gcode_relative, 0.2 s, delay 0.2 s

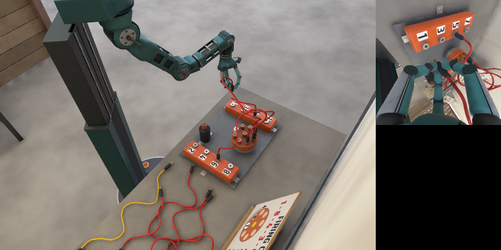R 501 160 171, 16 -61 -78, 17 -76 63, 11, tips 0 -12 153, 15 9 151, -11 6 149. Base. Camera 352 -909 1180, -5 64 -77, 100 -1 -8

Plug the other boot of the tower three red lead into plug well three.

G91 G1 X14.3 Y-25.3 Z-8.7 A0.0 B0.0 C0.0 S0.3
